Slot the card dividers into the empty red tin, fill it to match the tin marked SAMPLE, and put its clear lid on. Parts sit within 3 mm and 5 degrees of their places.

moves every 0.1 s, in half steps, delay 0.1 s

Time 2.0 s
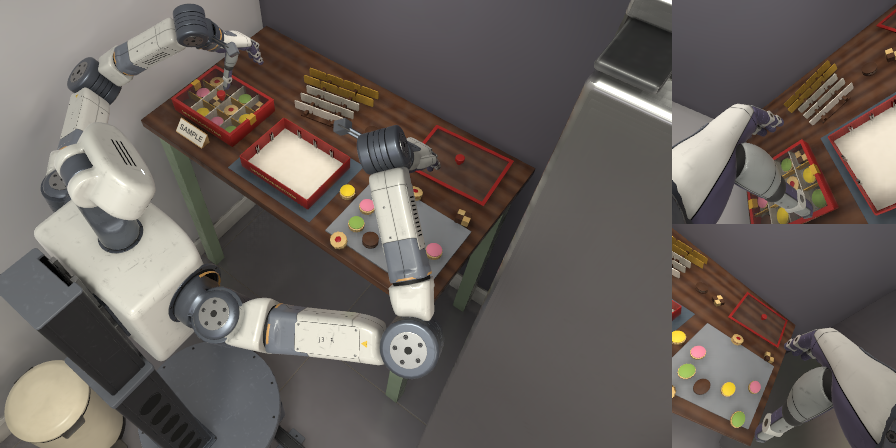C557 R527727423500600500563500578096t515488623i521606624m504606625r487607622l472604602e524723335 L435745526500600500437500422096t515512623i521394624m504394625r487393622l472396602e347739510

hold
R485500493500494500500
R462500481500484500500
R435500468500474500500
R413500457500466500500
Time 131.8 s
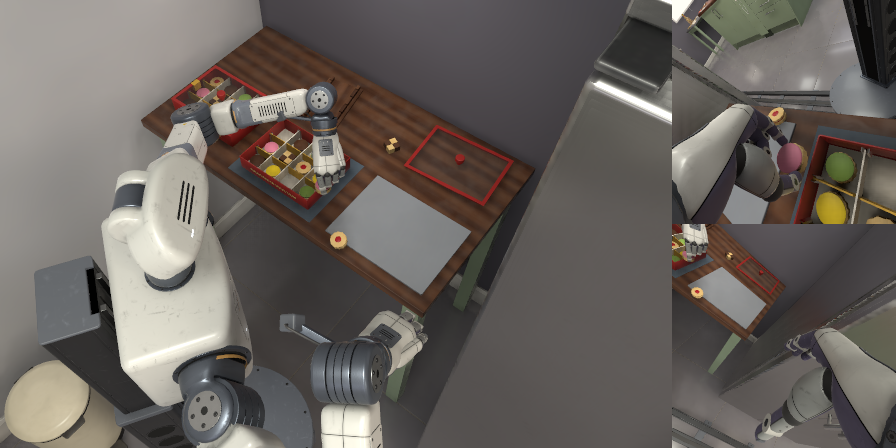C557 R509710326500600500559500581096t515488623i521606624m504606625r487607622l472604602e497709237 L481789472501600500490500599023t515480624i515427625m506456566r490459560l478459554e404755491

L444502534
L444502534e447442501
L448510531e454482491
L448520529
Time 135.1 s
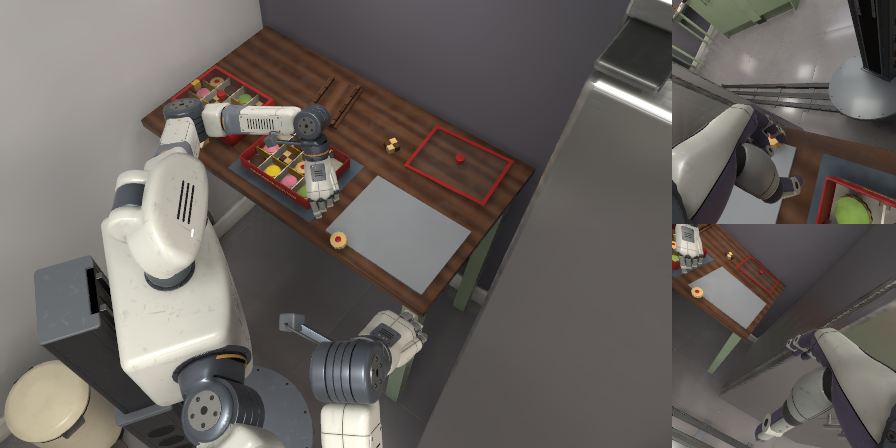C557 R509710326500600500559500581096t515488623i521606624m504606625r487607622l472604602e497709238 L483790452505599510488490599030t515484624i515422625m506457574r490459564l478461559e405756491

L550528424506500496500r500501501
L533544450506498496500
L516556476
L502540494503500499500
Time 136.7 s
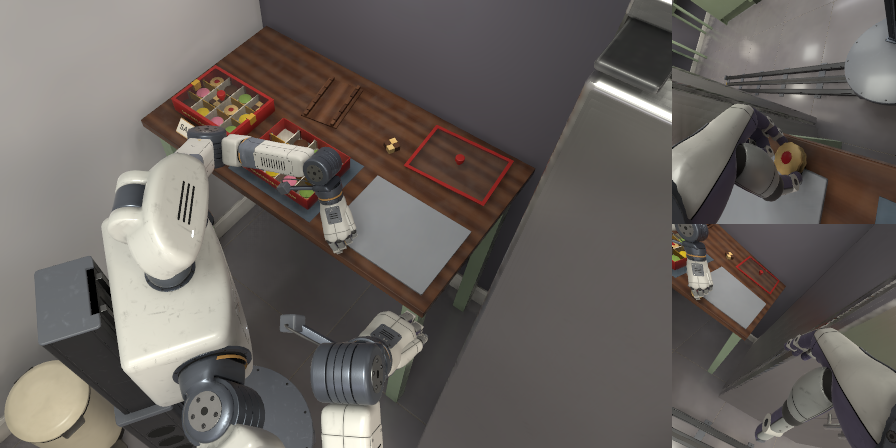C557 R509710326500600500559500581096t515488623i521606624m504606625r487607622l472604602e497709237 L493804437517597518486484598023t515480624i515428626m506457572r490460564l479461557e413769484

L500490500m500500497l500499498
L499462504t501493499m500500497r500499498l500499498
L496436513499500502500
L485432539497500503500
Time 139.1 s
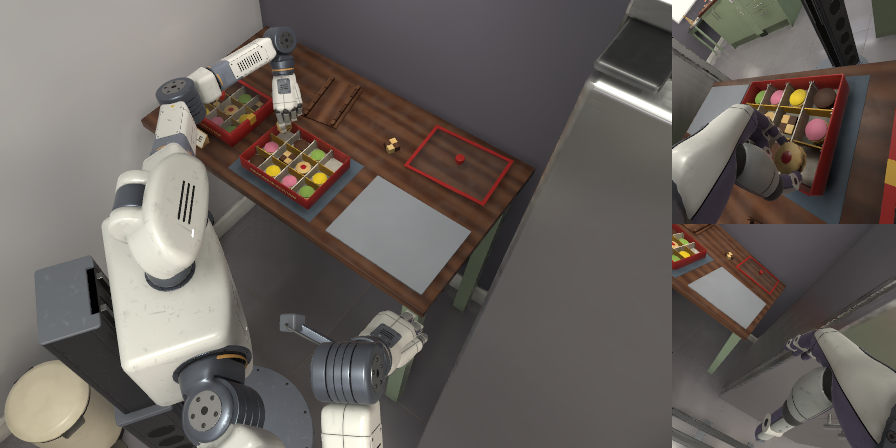C557 R509710326500600500559500581096t515488623i521606624m504606625r487607622l472604602e497709237 L457792526501600499490501599023t515480624i515427626m506456566r490459559l479460554e402742495

hold
L501514498
L500526500
L500532500
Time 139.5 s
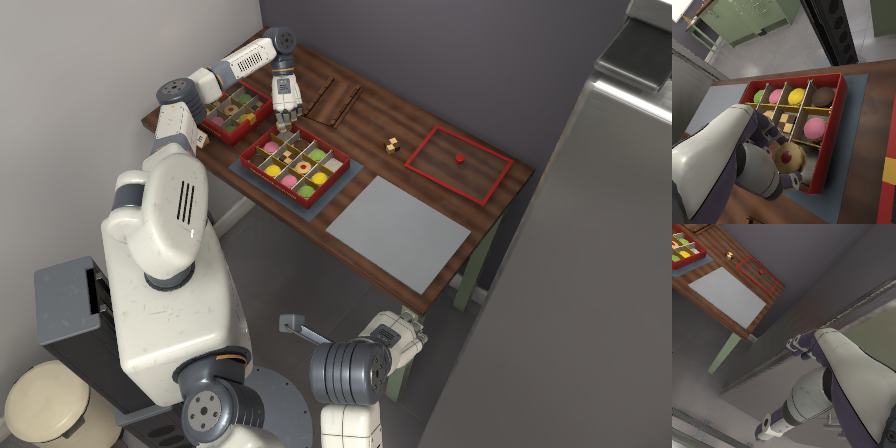C557 R509710326500600500559500581096t515488623i521606624m504606625r487607622l472604602e497709237 L456793526500600500490500599023t515480624i515427626m506456566r490459559l479460554e402742495

L500528500
L500516500
L500506500
hold
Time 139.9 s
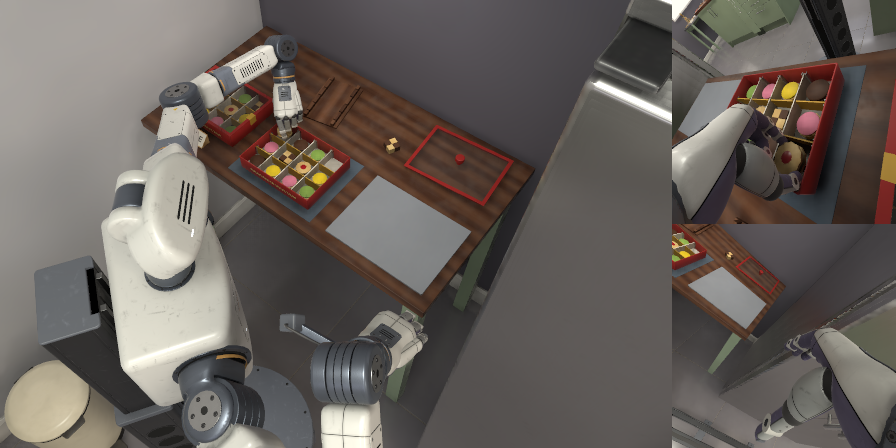C557 R509710326500600500559500581096t515488623i521606624m504606625r487607622l472604602e497709237 L456799526500600500490500599023t515480624i515427626m506456566r490459559l479460554e402745495

hold
Lt501495499i500506499
L500498500t500498500i500502500
L500494500t500501500i500499500
L503486499500498500500t500503500i501497500
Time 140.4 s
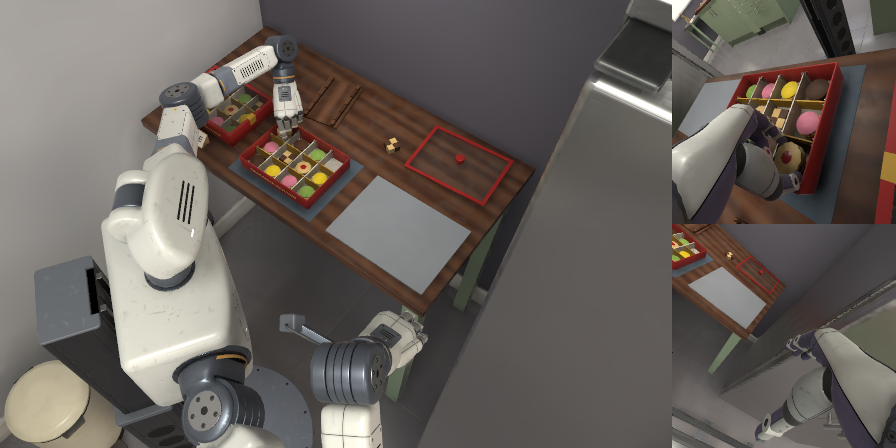C557 R509710326500600500559500581096t515488623i521606624m504606625r487607622l472604602e497709237 L456799526500600500490500599024t516480624i515427626m506456566r490459559l479460554e402745495

L516470497500486500500t500505500i500495500
L535456495500470500500i500495500m500501503r500500502l500500502
L563464493500454500500t500502500i500497500m500501505r500501505l500501504
L585480490501444498500m500500506
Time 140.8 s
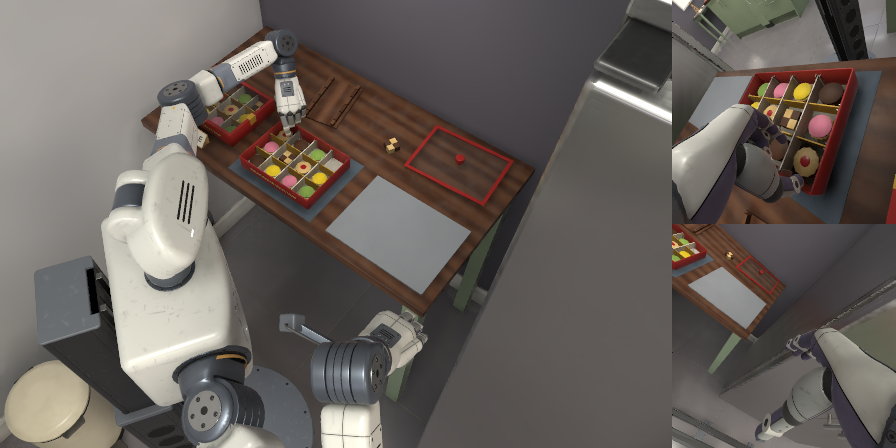C557 R509710326500600500559500581096t515488623i521606624m504606625r487607622l472604602e497709237 L459794526500600500483500599030t515484625i515423626m506456567r490459560l479460554e402743495

L598494490501438498500m500500504r500501503l501501503
L598498490500436500500i500501500r500500502
L601500489500436500500m500500501
L599500488503436499500m500500501l500500501
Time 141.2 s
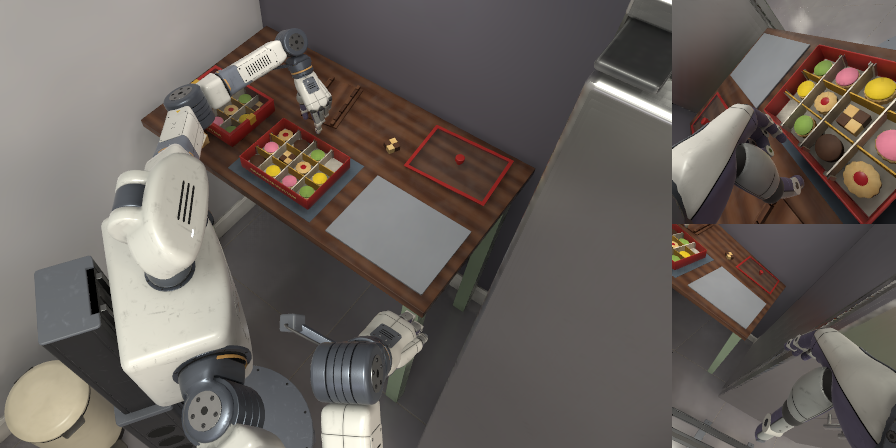C557 R509710326500600500559500581096t515488623i521606624m504606625r487607622l472604602e497709237 L479790524500600500440500580031t515485624i515421626m506457573r490460565l479461559e406747494

L599500488503438499500
L599500488501436498500
L601502489501436496500e528514497
L601502489503436499500
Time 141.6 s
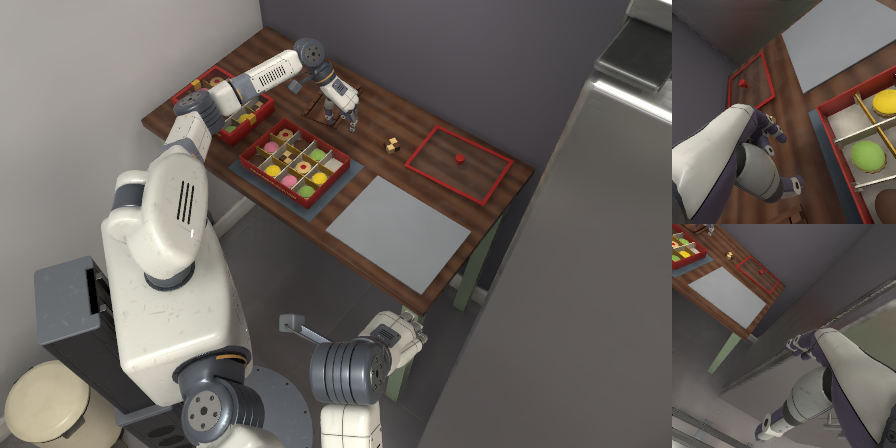C557 R509710326500600500559500581096t515488623i521606624m504606625r487607622l472604602e497709237 L500790521499600500411499545031t515485624i515422626m506457574r490460566l479461560e411751493

L599502488503438499500
L597504488503438499500
L594518489503436499500
L585534490503438499500
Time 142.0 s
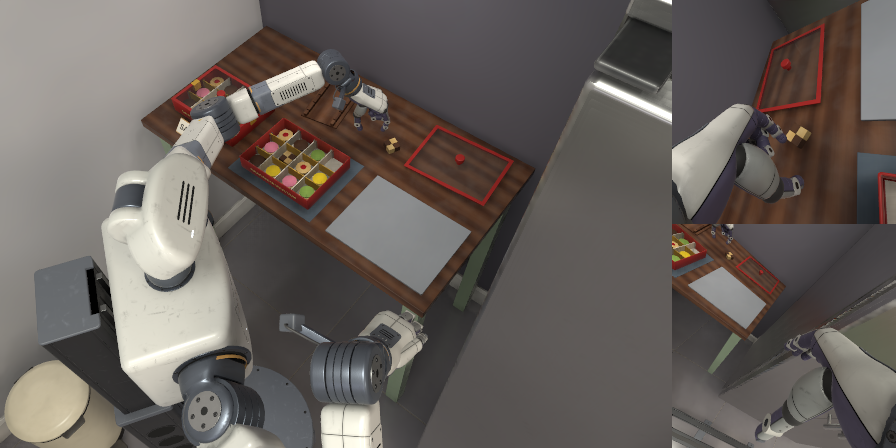C557 R509710326500600500559500581096t515488623i521606624m504606625r487607622l472604602e497709238 L520790519499600501400499501031t515485624i515422626m506457574r490460566l479461560e421754492

L557554494503446499500
L524560497503458499500
L504542499503476499500
L500516500
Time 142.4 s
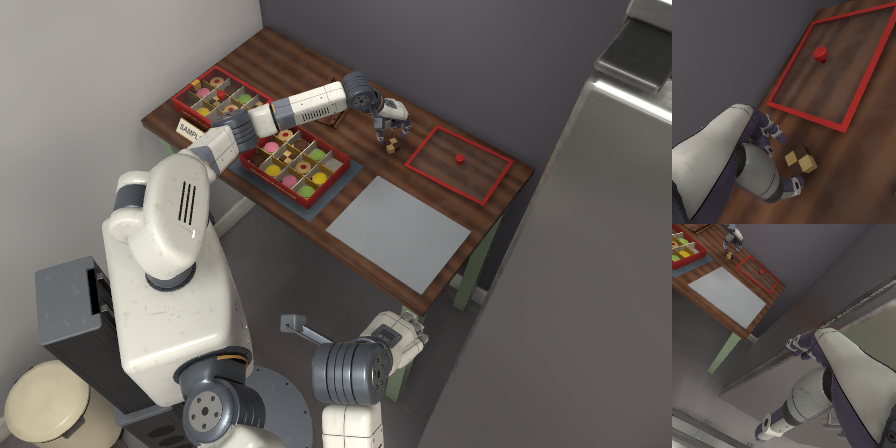C557 R509710326500600500559500581096t515488623i521606624m504606625r487607622l472604602e497709238 L533800517500600501407500463031t515485624i515422626m506457574r490460566l479461560e431760487

hold
hold
L500514500497500501500t500495500i500506500
L499524502496502501500
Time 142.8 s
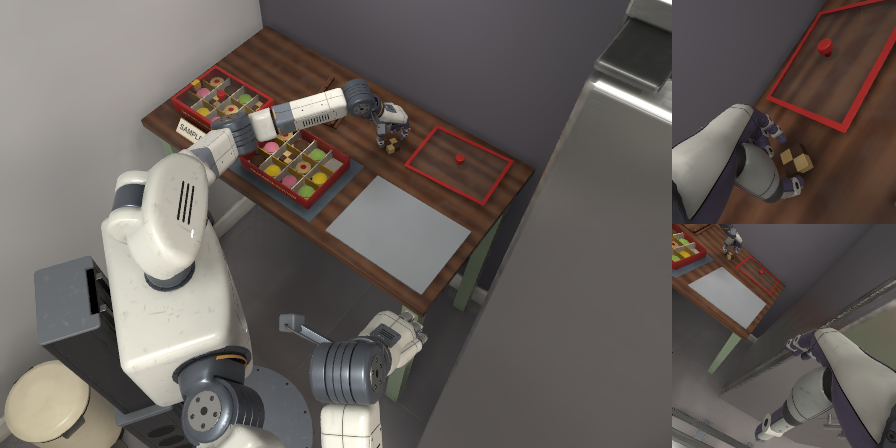C557 R509710326500600500559500581096t515488623i521606624m504606625r487607622l472604602e497709238 L533802517500600502409501459031t515485624i515422626m506457574r490460566l479461560e431761487

L499520502t500495500i500507500
Lt500496500i500507500
Lt500496500i500507500
Lt500499500
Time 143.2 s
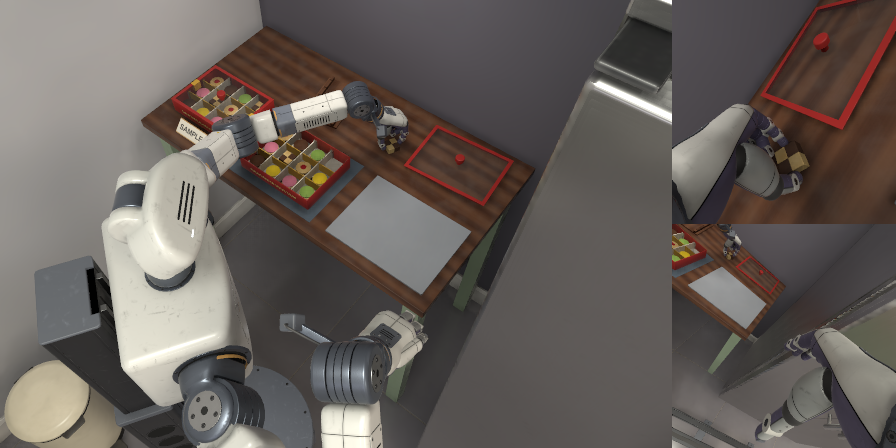C557 R509710326500600500559500581096t515488623i521606624m504606625r487607622l472604602e497709238 L533805517500600500408500460021t515480625i515430626m506457574r490460566l479461560e431762486

Lt500496499i500506498m500500499l500500499
Lt500493499i501507498m500500497r500500497l501500498
Lt500491498i501507498l501500497
Lm500500497r500500497
